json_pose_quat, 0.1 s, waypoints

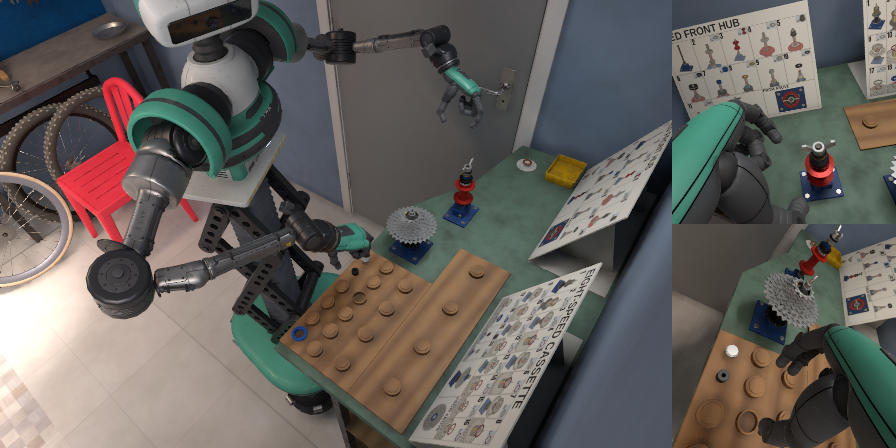R 330 -182 154, 0 2 -100, 59 81 1, 54, tips 15 12 124, 23 81 126, 6 81 126, -10 40 66, -22 40 59. L 525 214 271, -8 -42 -90, -98 19 -1, 40, tips 15 -9 117, 15 -85 118, 6 -43 75, -9 -40 66, -21 -39 60. Base. Camera 567 -792 995, -26 62 -74, 95 28 -10
{"right": {"position": [0.330, -0.182, 0.154], "rotation": [0.005, -0.308, -0.951, -0.009], "gripper": 0.054, "thumb": [0.015, 0.012, 0.124], "index": [0.023, 0.081, 0.126], "middle": [0.006, 0.081, 0.126], "ring": [-0.010, 0.040, 0.066], "little": [-0.022, 0.040, 0.059]}, "left": {"position": [0.525, 0.214, 0.271], "rotation": [0.168, 0.618, -0.755, 0.142], "gripper": 0.040, "thumb": [0.015, -0.009, 0.117], "index": [0.015, -0.085, 0.118], "middle": [0.006, -0.043, 0.075], "ring": [-0.009, -0.040, 0.066], "little": [-0.021, -0.039, 0.060]}, "base": [0.000, 0.000, 0.000]}

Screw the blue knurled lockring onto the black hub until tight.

{"right": {"position": [0.309, -0.219, 0.154], "rotation": [0.004, -0.159, -0.987, -0.008], "gripper": 0.055, "little": [-0.021, 0.040, 0.058]}, "left": {"position": [0.526, 0.214, 0.272], "rotation": [0.166, 0.617, -0.756, 0.140], "thumb": [0.016, -0.009, 0.117], "index": [0.015, -0.084, 0.118], "ring": [-0.009, -0.040, 0.065]}}
